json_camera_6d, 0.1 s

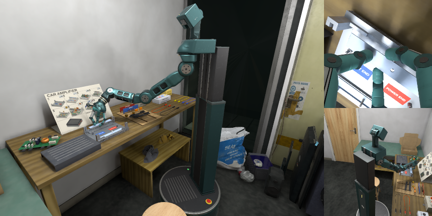R -462 112 1202, -19 98 10, 62 4 79, 25, tips 0 -18 151, 19 11 152, -20 12 152. Base. Camera 1422, 0 -94 -35
{"arm": {"position": [-0.462, 0.112, 1.202], "rotation": [-0.764, -0.210, 0.610, 0.617, 0.039, 0.786], "gripper": 0.025, "thumb": [0.000, -0.018, 0.151], "index": [0.019, 0.011, 0.152], "middle": [-0.020, 0.012, 0.152]}, "base": [0.000, 0.000, 0.000]}

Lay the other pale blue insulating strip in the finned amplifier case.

{"arm": {"position": [-0.461, 0.115, 1.204], "rotation": [-0.754, -0.210, 0.622, 0.627, 0.052, 0.777], "gripper": 0.010, "thumb": [0.000, -0.018, 0.151], "index": [0.014, 0.008, 0.150], "middle": [-0.015, 0.009, 0.150]}, "base": [0.000, 0.000, 0.000]}
